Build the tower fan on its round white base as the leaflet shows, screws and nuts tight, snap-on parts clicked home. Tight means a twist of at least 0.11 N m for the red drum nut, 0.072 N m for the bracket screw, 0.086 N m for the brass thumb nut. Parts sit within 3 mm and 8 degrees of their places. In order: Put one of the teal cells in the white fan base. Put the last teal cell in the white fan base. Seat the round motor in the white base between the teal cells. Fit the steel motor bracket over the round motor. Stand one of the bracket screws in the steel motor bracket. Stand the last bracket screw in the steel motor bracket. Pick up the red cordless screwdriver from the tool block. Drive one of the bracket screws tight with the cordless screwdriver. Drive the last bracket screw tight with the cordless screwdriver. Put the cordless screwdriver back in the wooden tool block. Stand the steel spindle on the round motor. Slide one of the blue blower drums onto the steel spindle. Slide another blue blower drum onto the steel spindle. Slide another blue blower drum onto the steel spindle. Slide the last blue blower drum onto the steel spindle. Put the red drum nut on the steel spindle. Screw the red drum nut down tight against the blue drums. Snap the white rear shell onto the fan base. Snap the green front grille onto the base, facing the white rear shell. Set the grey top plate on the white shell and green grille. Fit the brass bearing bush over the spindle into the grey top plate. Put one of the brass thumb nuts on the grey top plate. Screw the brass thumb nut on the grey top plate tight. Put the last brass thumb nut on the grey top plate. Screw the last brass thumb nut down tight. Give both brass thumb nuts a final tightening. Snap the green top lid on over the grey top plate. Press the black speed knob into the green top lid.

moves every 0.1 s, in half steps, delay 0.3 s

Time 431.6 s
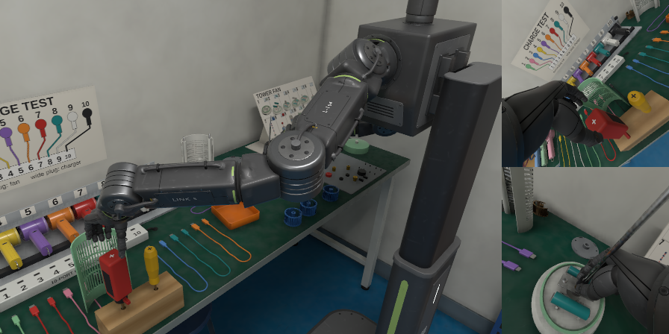C529 R528681584481597484434499575007t512529604i520547606m505550605r492536547l482535543e624623556 L436635405494600493566499424061t513497604i518424605m504424606r490424602l477425592e525580390

hold
hold
Rt502513496
R502502500
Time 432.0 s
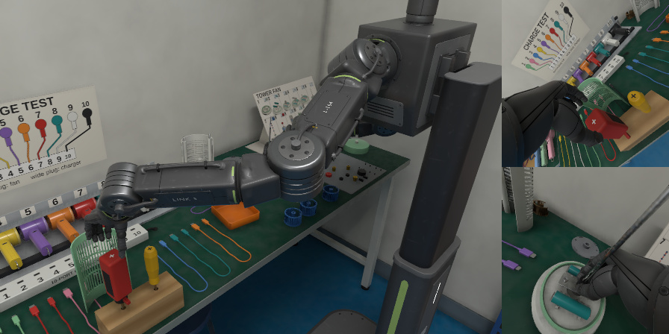C529 R528681584481597484434499575007t512529604i520547605m505550604r492536547l482535543e624623556 L436635405494600493566499424061t513497604i518424605m504424606r490424602l477425592e525580390

R502508500
R502512500
R502514500
R502510500
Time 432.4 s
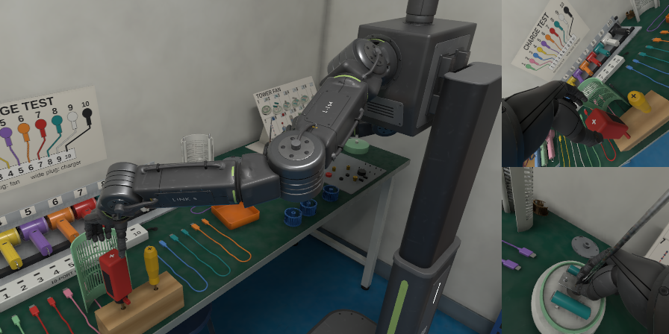C529 R528681584481597484434499575007t512529604i520547605m505550604r492536547l482535543e624623556 L436635405494600493566499424061t513497604i518424605m504424606r490424602l477425592e525580390

Rt502515495i498492498
Rt502517494i498492497m500493497
Rt502519493i498491497
hold
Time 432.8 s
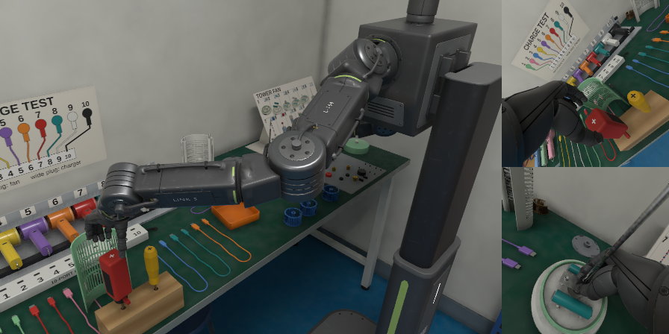C529 R528683584480597484434499575007t513529605i520547605m505550604r492536547l482535543e623623556 L436635405494600493566499424061t513497604i518424605m504424606r490424602l477425592e525580390

hold
R502504500
R502502500
R502500500
R502498500
R502496500
R502496500
R502496500
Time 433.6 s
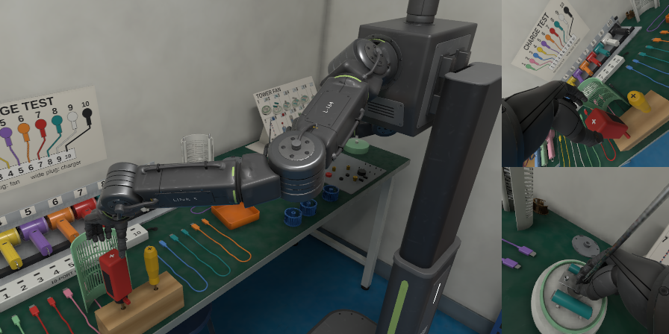C529 R528683584481597484434499575007t513529605i521546606m505550604r492536547l482535543e623623556 L436635405494600493566499424061t513497604i518424605m504424606r490424602l477425592e525580390

hold
R502498500
R502502500
hold
Rt502516495i497492497m500494498
Rt502518493i497491496m500493497
Rt502519493
hold
Rm499493497
Rt501510497i499495498m500496498
Rt500499500i500499500m501500500
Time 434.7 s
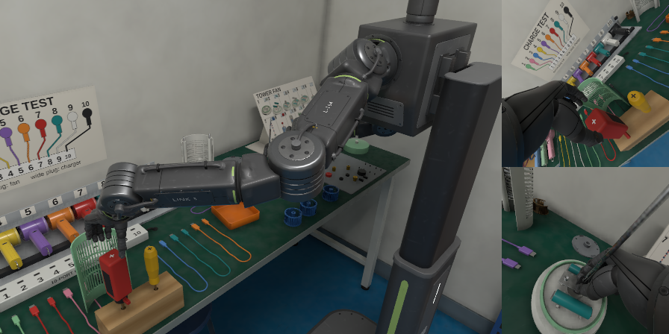C529 R528683584481597484434499575008t513528605i520547606m506550604r492536547l482535543e623623556 L436635405494600493566499424061t513497604i518424605m504424606r490424602l477425592e525580390

Ri500501500m500501500
Rt500499500i500502500m500502500
Rt500499500i499502500m500503500
Rt500498500i500503500m500503500
Rt500492500i500510500m500508501r500499503l500499503
Rt500493500m500506501
Rt500496500i500506500m500503501r500498506l500498505
Rr500500504
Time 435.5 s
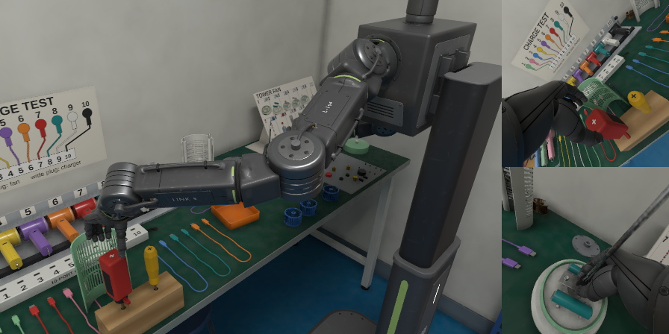C529 R528683584481597484434499575013t513526605i520550606m506553604r492536547l482535543e623623556 L436635405494600493566499424061t513497604i518424605m504424606r490424602l477425592e525580390

Rr500500502l500500502
Rr500500502l501500501
Rr500499503l501500502
Rm500501500
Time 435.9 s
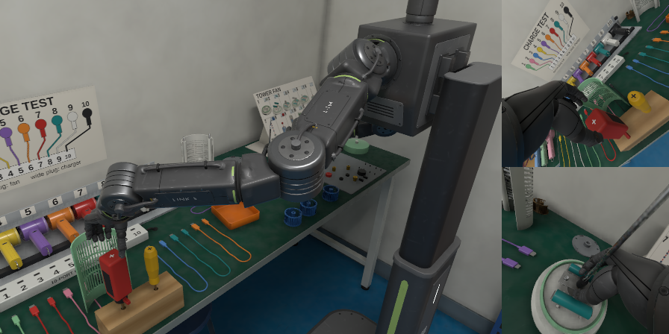C529 R528683584481597484434499575026t512520605i520558606m506558605r492534552l482533547e623623556 L436635405494600493566499424061t513497604i518424605m504424606r490424602l477425592e525580390

hold
hold
R509492505
R520478514e520494520
R533462528
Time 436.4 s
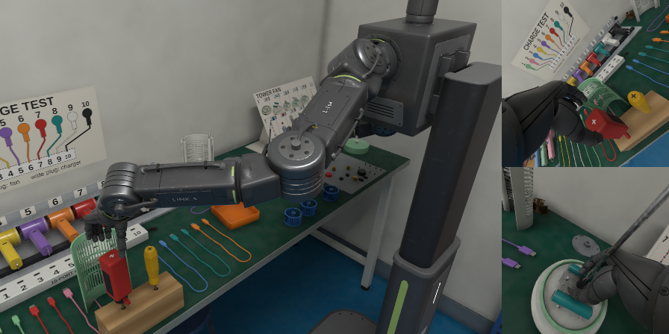C529 R528683584481597484434499575026t512520605i520558606m506559605r492534556l482533550e623623556 L436635405494600493566499424061t513497604i518424605m504424606r490424602l477425592e525580390

R546450538
R544452535
R529468524
hold
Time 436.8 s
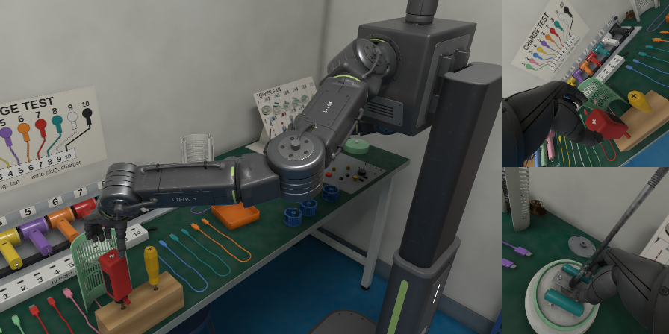C529 R531679587481597485435499576026t512520605i520558606m506559605r492534556l482533550e626622558 L436635405494600493566499424061t513497604i518424605m504424606r490424602l477425592e525580390

R505494505
hold
hold
R542498471498494502500t500499500i500502500m500501500
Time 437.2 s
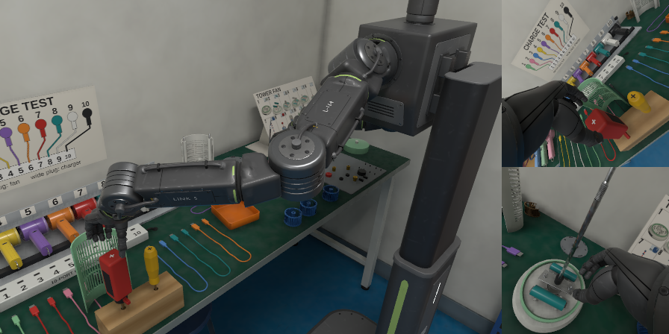C529 R535674590481597484434499575026t512520605i520558606m506559605r492534556l482533550e632621562 L436635405494600493566499424061t513497604i518424605m504424606r490424602l477425592e525580390

R580498439496490504500t500493500i500507500m500507500
R611498414493486505500t500488500i500512500m500512500
R620496403493486507500t500484500i500516500m500516500 L506496499
R619496397491486507500t500482500i500517500m499517500
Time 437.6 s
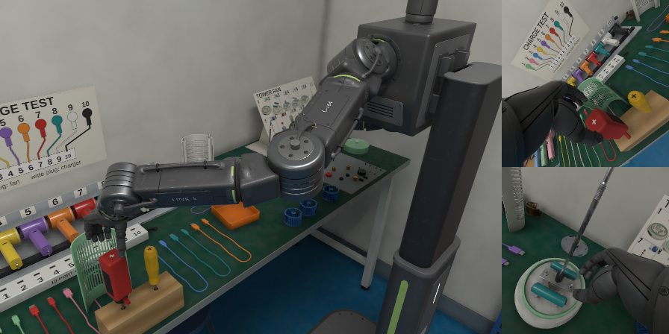C529 R538674588481597484433499575028t512519605i520560606m506560606r492534556l482533550e634621562 L436635405494600493565499424061t513497604i518424605m504424606r490424602l477425592e525580390

R607498394491484507500t500486499i500513499m499513499e618484472
R578498384491484505500e591488466
R549498373491484505500m500503500e559498457
R519498359491484505500e529510445
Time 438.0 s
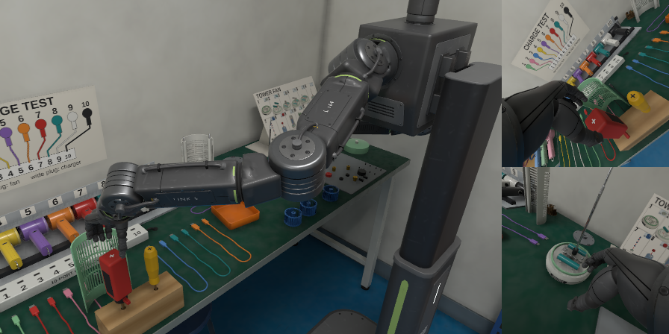C529 R556673573478595479428499570067t512500605i520579606m505579606r492534556l482533550e654622557 L436635405494600493566499424061t513497604i518424605m504424606r490424602l477425592e525580390

R497498351491484505500
R484498349491484505500
R479502355491486505500
R482522381491488505500
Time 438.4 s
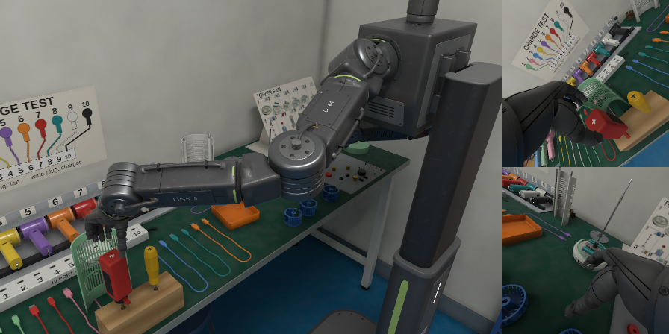C529 R563673552478594473422500563076t512495604i520583605m505584605r492534556l482533550e666621550 L436635405494600493566499424061t513497604i518424605m504424606r490424602l477425592e525580390

R490540416
R495538453
R501524478498498502500
hold
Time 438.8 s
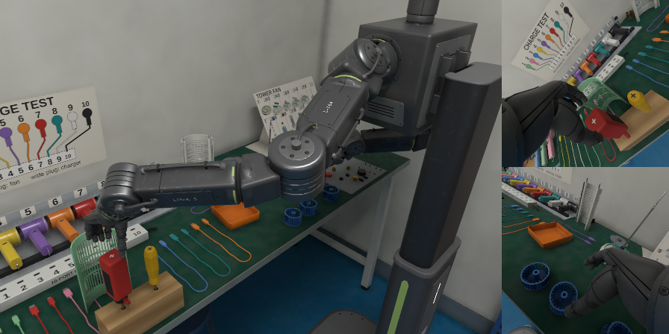C529 R560675530478592468418500557076t512495604i520583605m505584606r492534556l482533550e664625539 L436635405494600493566499424061t513497604i518424605m504424606r490424602l477425592e525580390

hold
hold
hold
R502520502
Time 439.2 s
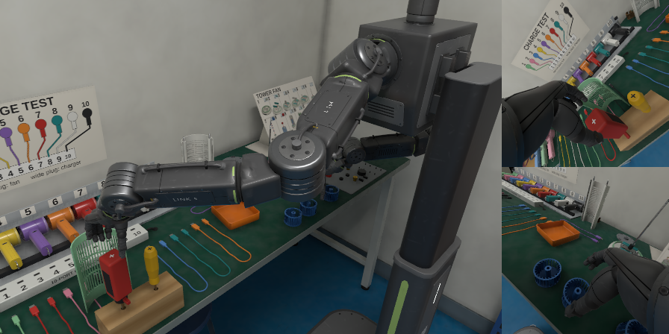C529 R560679526477591466417500556076t512495604i520583605m505584606r492534556l482533550e663626534 L436635405494600493566499424061t513497604i518424605m504424606r490424602l477425592e525580390

R502540502
R500552502
R502554502
R502548502
R502538500
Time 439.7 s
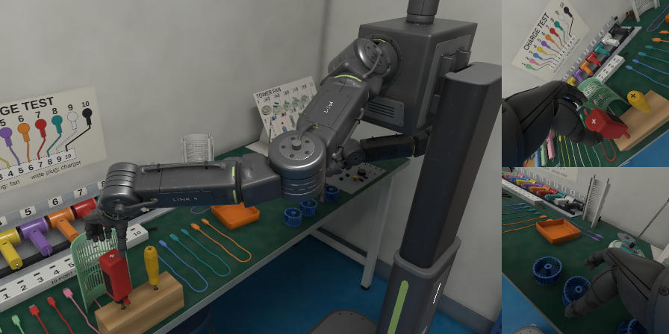C529 R560682526477591466417500556076t512495604i520583605m505584606r492534556l482533550e663626534 L436635405494600493566499424061t513497604i518424605m504424606r490424602l477425592e525580390

R502524500
hold
hold
hold
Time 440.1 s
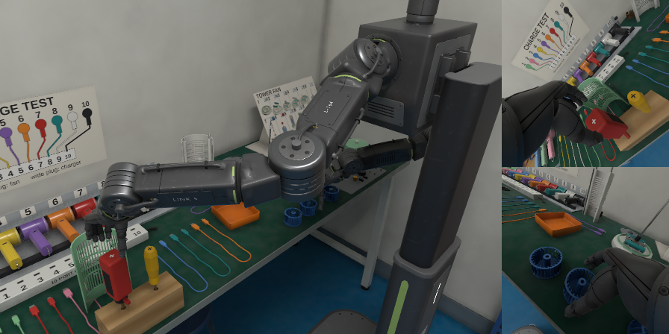C529 R559690526477591466417500556076t512495604i520583605m505584606r492534556l482533550e661627533 L436635405494600493566499424061t513497604i518424605m504424606r490424602l477425592e525580390

hold
Rt500506500i500494500m500496499
hold
Rt500506500i500494500m500495500
Rt500506500i500494500m500494500
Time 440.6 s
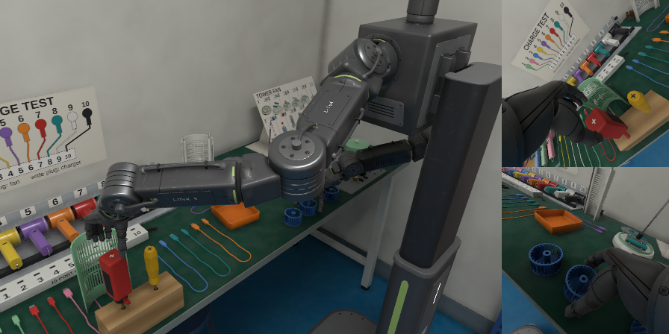C529 R559691526477591466417500556076t512495604i520583605m505584605r492534556l482533550e660627533 L436635405494600493566499424061t513497604i518424605m504424606r490424602l477425592e525580390

Rt500506500i500494500
Rt500506500i500494500m500495500
Rt500505500i500494500m500495500
Rt500501500i500499500m500495500
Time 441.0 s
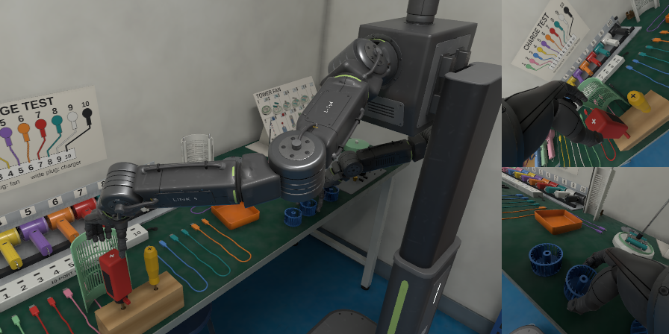C529 R559691526477591466417500556059t512504604i520574605m505577605r492534556l482533550e660627533 L436635405494600493566499424061t513497604i518424605m504424606r490424602l477425592e525580390

Rm500495500
Rt500505500i499498500m500499500
Rt501512500i499494500m500498500r500500498l500500499
Rt501518499i499492500m500495499l500500498
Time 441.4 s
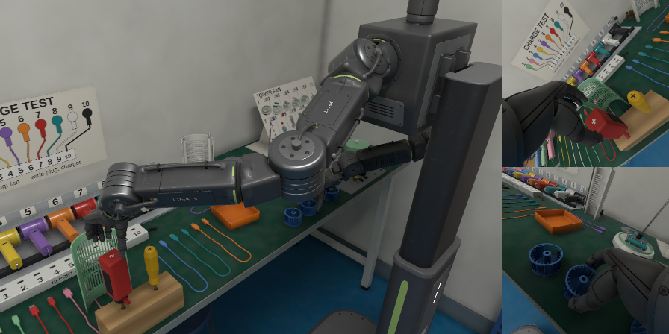C529 R559691526477591466417500556054t512505604i521572605m505572605r492534556l482533550e660627533 L436635405494600493566499424061t513497604i518424605m504424606r490424602l477425592e525580390

Ri499492500m500493499r500500497
Ri499491500m500492499l501500498
Rr500500498l501500498
Rr500500498
Rr500500498l500500498
hold
R502498500t500516498i500491499m500493499r500500498l500500498
R502482500
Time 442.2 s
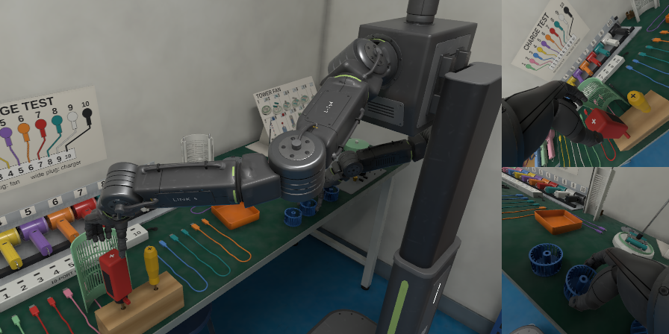C529 R559691526477591466417500556051t513507605i520571605m505572605r492533551l483533546e660627533 L436635405494600493566499424061t513497604i518424605m504424606r490424602l477425592e525580390

R502460502
R499432506r499501498l500501499e514494522
R497406512
R489386521
R484372530500498500500
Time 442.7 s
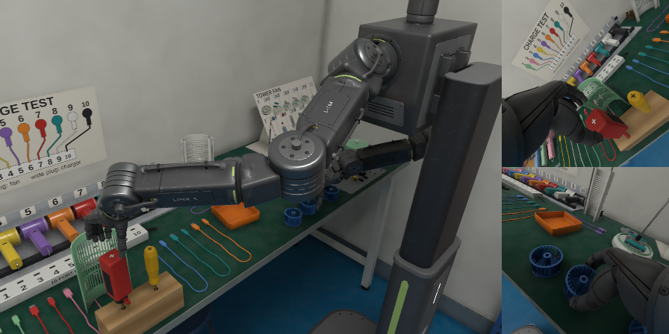C529 R559689526477591466417500556051t512507604i520571605m505572605r492533549l483533544e661627533 L436635405494600493566499424061t513497604i518424605m504424606r490424602l477425592e525580390

R481366538
R479364542
R479362544t502517499r500501499l500501499
R479362544
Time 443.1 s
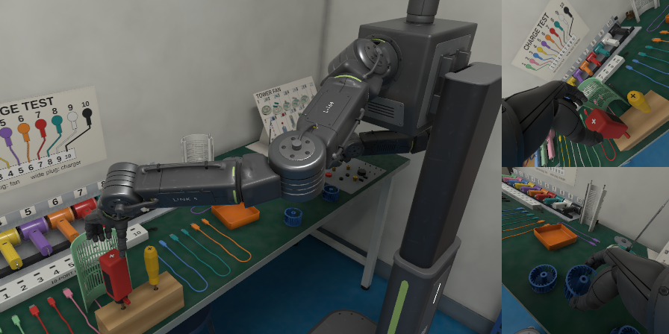C529 R558672529477591466417500556051t512507604i520571605m505572605r491534548l482534543e662626538 L436635405494600493566499424061t513497604i518424605m504424606r490424602l477425592e525580390

R479362544e441496555
R477364544e430490564
R475368545e426468602
R472376551e426428652
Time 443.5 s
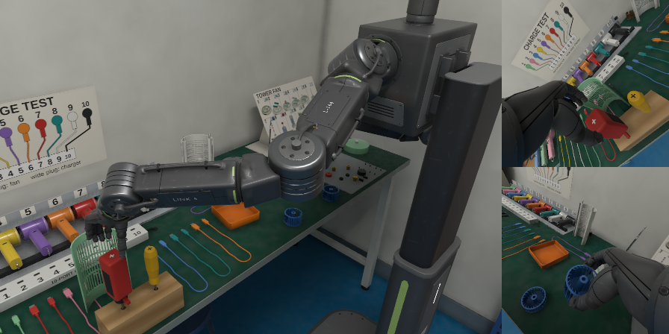C529 R554650536478591466417500556051t512507604i520571605m505572605r492535547l482535543e658626546 L436635405494600493566499424061t513497604i518424605m504424606r490424602l477425592e525580390

R466402568e438400668
R459430588e454388652
R449458607e467388623
R442478618e473404591
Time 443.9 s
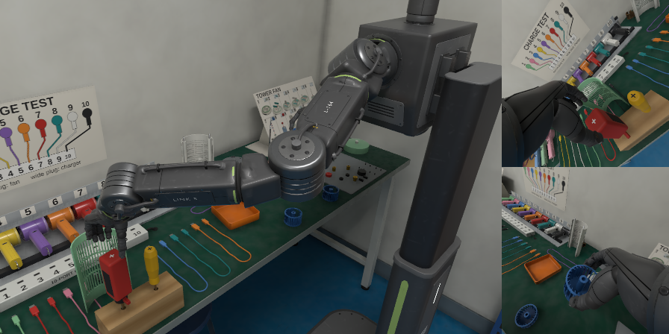C529 R550629543477591466417500555051t512507605i520571605m505572605r492535547l482535543e646621561 L436635405494600493566499424061t513497604i518424605m504424606r490424602l477425592e525580390

R437488625e471428561
R434494629e465450538
R437500625e461466524
R442508614
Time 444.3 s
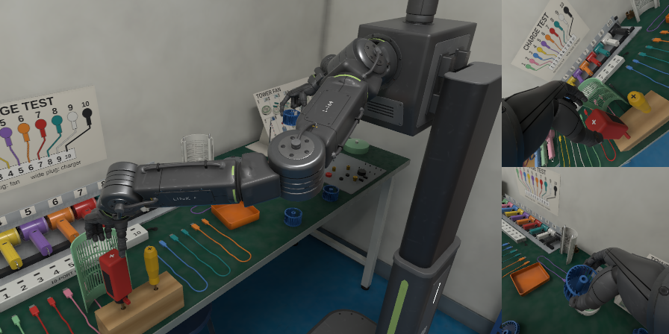C529 R542620558478592466416501555051t512507605i520571605m505572605r492535547l482535543e640604583 L436635405494600493566499424061t513497604i518424605m504424606r490424602l477425592e525580390

R458526584
R476540552
R491538525
hold
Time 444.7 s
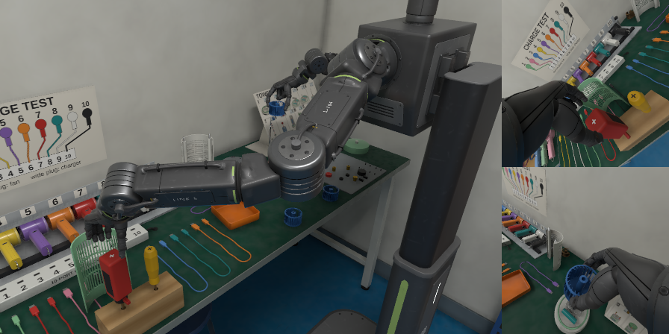C529 R531620578479592466416501555051t512507605i520571605m505572605r492535547l482535543e634597588 L436635405494600493566499424061t513497604i518424605m504424606r490424602l477425592e525580390

hold
hold
hold
R502500500
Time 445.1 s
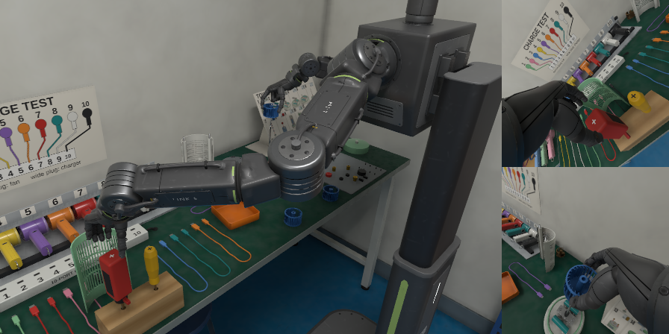C529 R528625584478591466417501555051t512507605i520571605m505572605r492535547l482535543e632598588 L436635405494600493566499424061t513497604i518424605m504424606r490424602l477425592e525580390

R502502500
R502506500
R502510500498500498500
R504512498
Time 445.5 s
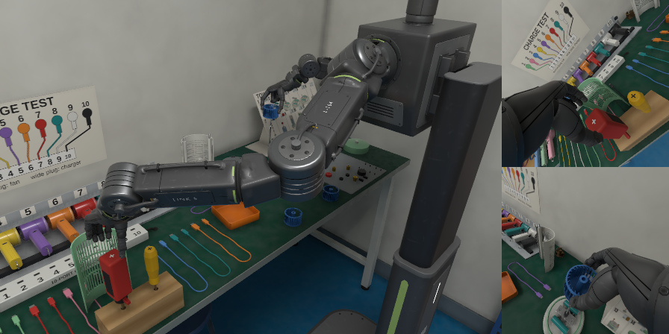C529 R528626584478591466417500555051t512507605i520571605m505572605r492535547l482535543e632598588 L436635405494600493566499424061t513497604i518424605m504424606r490424602l477425592e525580390

R504512498t503517498r500501500
R504512498
R502510500
R502508500
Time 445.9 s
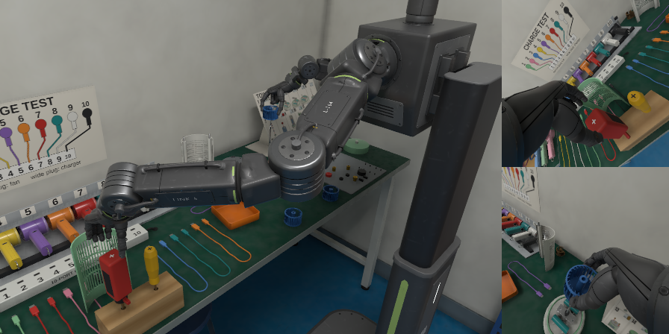C529 R527628584479591466417501555051t512507605i520571605m505572605r492535547l482535543e632598587 L436635405494600493566499424061t513497604i518424605m504424606r490424602l477425592e525580390

Rt500516498
hold
hold
R504498500
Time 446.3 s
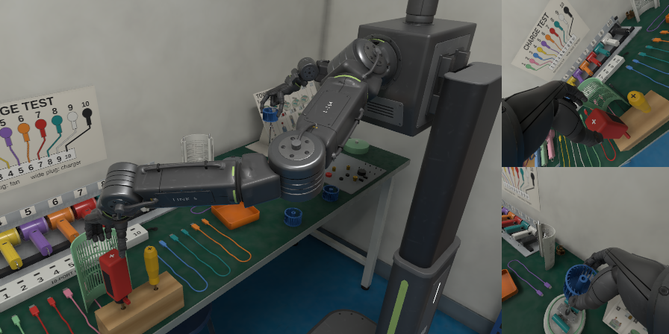C529 R527629584479591465417502555051t514507605i520571605m505572605r492536547l482535543e632599587 L436635405494600493566499424061t513497604i518424605m504424606r490424602l477425592e525580390

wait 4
R504498500
hold
hold
R504532498
R504568498
R504596498
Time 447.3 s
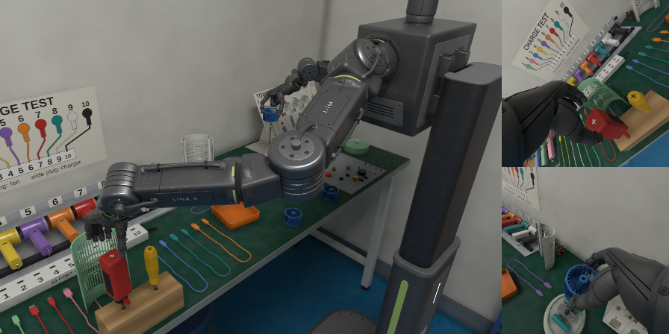C529 R528629584479591465417502555051t513507604i520571605m505572605r492536547l482535543e632599587 L436635405494600493566499424061t513497604i518424605m504424606r490424602l477425592e525580390

R504606500
R504610500
R504610500
R504612498e487528472
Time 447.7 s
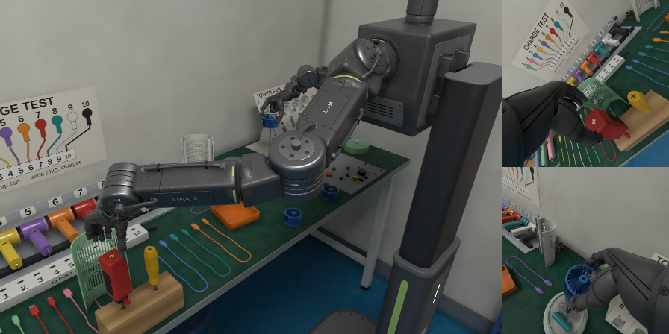C529 R528638584479591465417502555051t513507604i520571605m505572605r492536547l482535543e632602585 L436635405494600493566499424061t513497604i518424605m504424606r490424602l477425592e525580390

R504610498t499516498e483524472
R504606500
R504598500
R504574500
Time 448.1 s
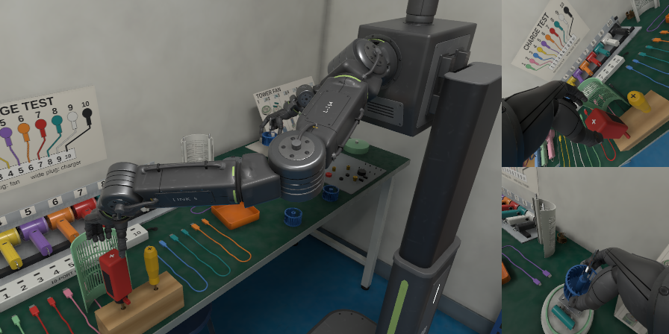C529 R528656584479591465417502555051t513507604i520571605m505571605r492536547l482535543e631607580 L436635405494600493566499424061t513497604i518424605m504424606r490424602l477425592e525580390

R504546500
R502522500t502517499
hold
hold
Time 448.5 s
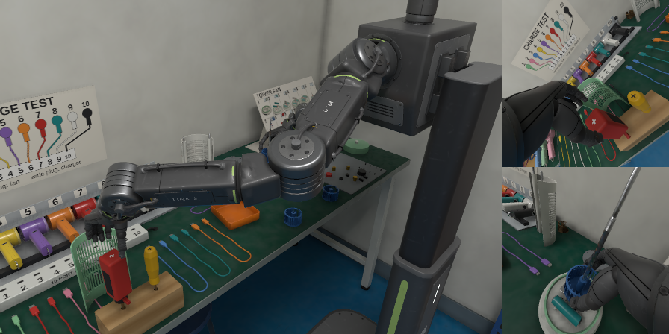C529 R528672584479591465416502555051t511507604i520571605m505572605r492536547l482535543e628610576 L436635405494600493566499424061t513497604i518424605m504424606r490424602l477425592e525580390

hold
hold
Rt501513499i499494500m500495499
Rt500504500i500498500m500498500
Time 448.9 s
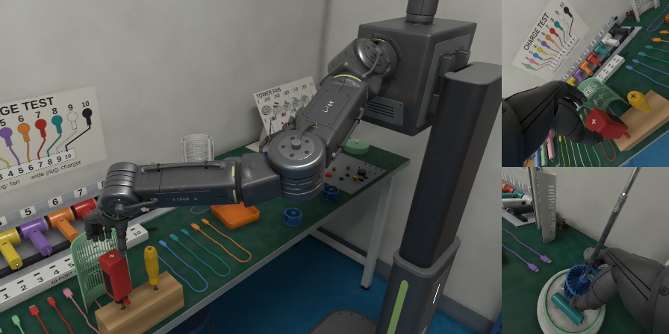C529 R528675584479591465417502555051t512507604i521571605m505571605r492536547l482535543e627611575 L436635405494600493566499424061t513497604i518424605m504424606r490424602l477425592e525580390

Rt500499500i500501500m500501500
Rt500499500i500501500m500501500
Rt500499500i500502500m500502500
Rt500498500i500503500m500503500
Rt500495500i500506500m500506500r500499501l500499501
Rt500491500i500510500m500509500r500498503
Rm500507500r500499505l500499503
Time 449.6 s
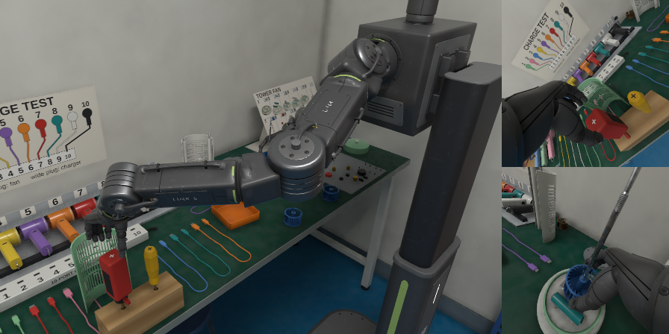C529 R528675584479591465417502555055t512505604i521572605m505573605r492536547l482535543e627611575 L436635405494600493566499424061t513497604i518424605m504424606r490424602l477425592e525580390

Ri499504500r500499504
Rl501499505
Rr500500502
Rr500500502l500499503
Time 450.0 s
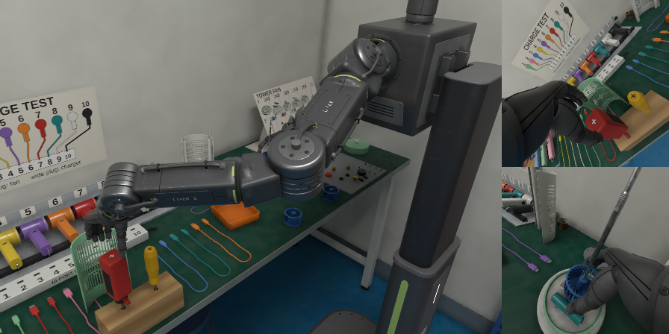C529 R528675584479591465417502555073t512497605i521582605m505582605r492534550l482534544e627611575 L436635405494600493566499424061t513497604i518424605m504424606r490424602l477425592e525580390

hold
R504494502r500500502l500500501
R511472511
R519450524
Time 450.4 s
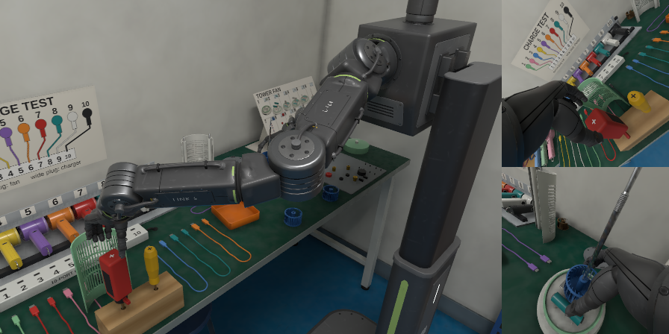C529 R528675584479591465417502555075t512495604i520583605m505583605r492534553l482533549e627611575 L436635405494600493566499424061t513497604i518424605m504424606r490424602l477425592e525580390

R538438539
R561442545
R591464529
R618488506
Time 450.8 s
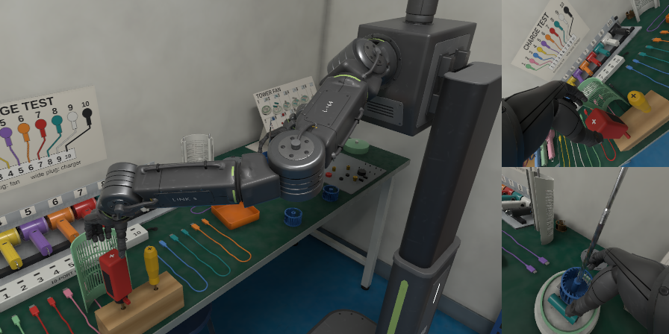C529 R529670587479591466417502555075t512495604i520583605m505583605r492534555l482533550e629610576 L436635405494600493566499424061t513497604i518424605m504424606r490424602l477425592e525580390

R637504486
R646512475500500502500
R643516466e628466493
R634518455
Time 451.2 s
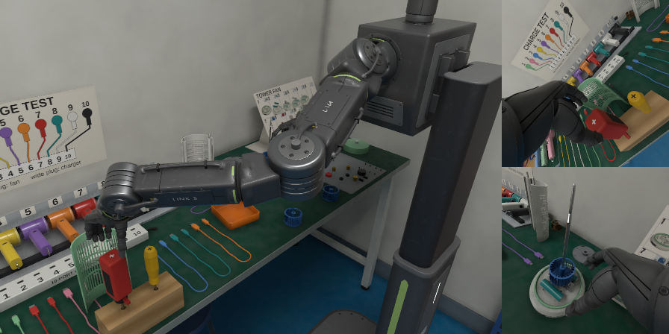C529 R544665591479592466417501556075t512496604i520583605m505583605r492534555l482533550e642607581 L436635405494600493566499424061t513497604i518424605m504424606r490424602l477425592e525580390

R615518431
R594518406
R574518382
R560518368
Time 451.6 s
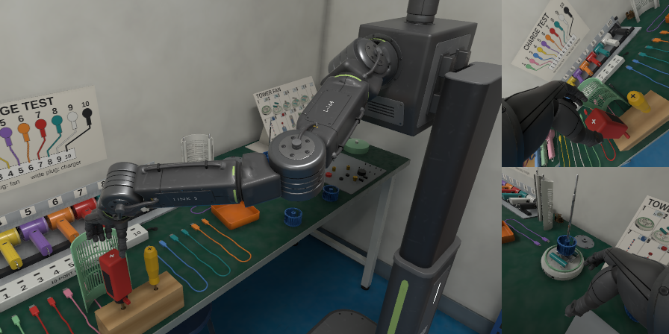C529 R566668586478592467417500556075t512495604i520583605m505583605r492534555l482533550e663602579 L436635405494600493566499424061t513497604i518424605m504424606r490424602l477425592e525580390

R553516361
R548520365500500502500
R539536392
R527552425
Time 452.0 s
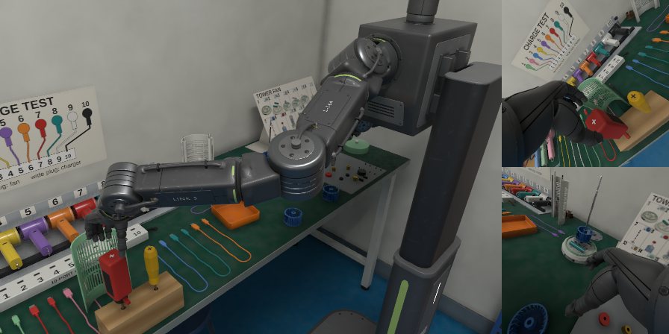C529 R578671567478592466417500556075t512495604i520583605m505583605r492534555l482533550e676603571 L436635405494600493566499424061t513497604i518424605m504424606r490424602l477425592e525580390

R517546460
hold
hold
hold
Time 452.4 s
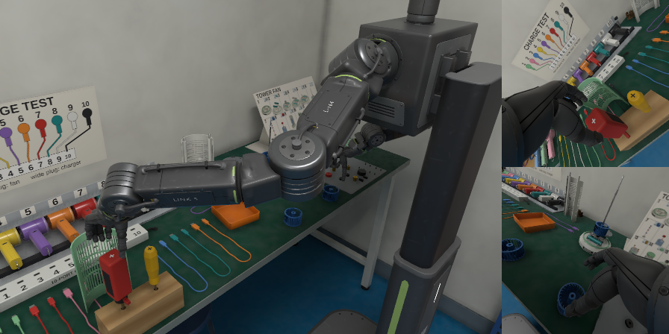C529 R583677550477591467417500556075t512495604i520583605m505583605r492534555l482533550e682608558 L436635405494600493566499424061t513497604i518424605m504424606r490424602l477425592e525580390

hold
hold
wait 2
R500500502
hold
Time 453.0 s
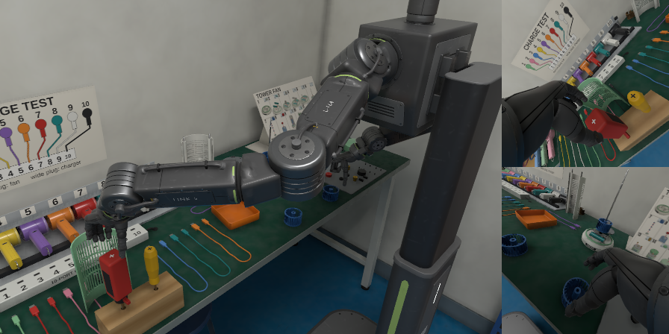C529 R584679549477591466417500556075t512495604i520583605m505583605r492534555l482533550e682610555 L436635405494600493566499424061t513497604i518424605m504424606r490424602l477425592e525580390

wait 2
R500520500i500501500m500501500
R500540500
R502554500
R502556500
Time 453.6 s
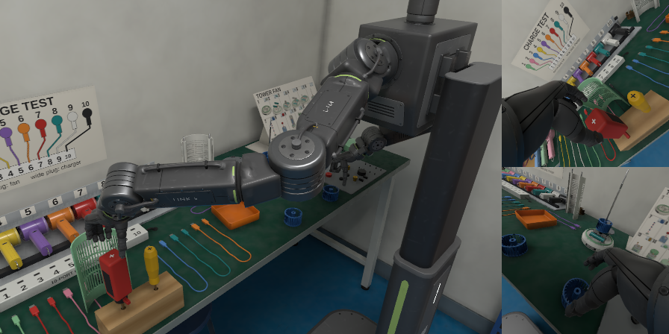C529 R584679549477591466417500556075t512495604i520583605m505583605r492534555l482533550e682610555 L436635405494600493566499424061t513497604i518424605m504424606r490424602l477425592e525580390

R502550500
R502540500
R502526500
hold
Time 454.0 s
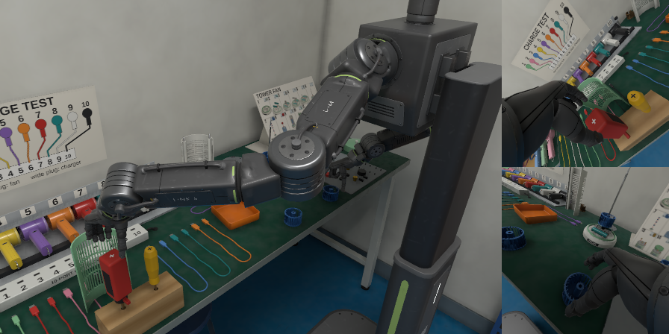C529 R583686549477591466417500556076t512495604i520584605m505583605r492534555l482533550e680613553 L436635405494600493566499424061t513497604i518424605m504424606r490424602l477425592e525580390

hold
hold
hold
Rt500503500i500497500m500497500
